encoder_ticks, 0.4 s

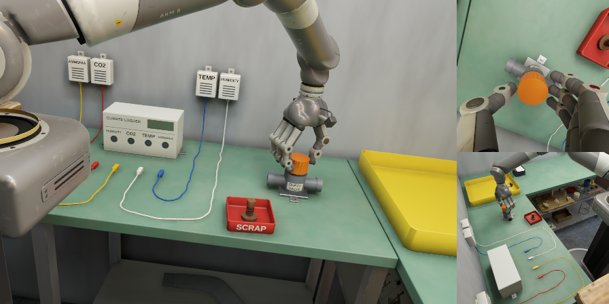R joints 54 65 30 62 -51 71 -165, 615 -443 103, 0 0 -100, -53 85 0, 64, tips 0 -45 176, 30 42 178, 0 43 178, -30 42 178. Torso joints 885. Base. Camera -341 -361 507, 91 11 -40, 16 -98 10
2657,2786,2388,2751,1468,2856,173,64,0,-45,176,30,42,178,0,43,178,-30,42,178,885,0,0,2048

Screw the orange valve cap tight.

2657,2786,2386,2751,1470,2856,175,50,0,-35,176,30,33,178,0,33,178,-30,33,178,885,0,0,2048
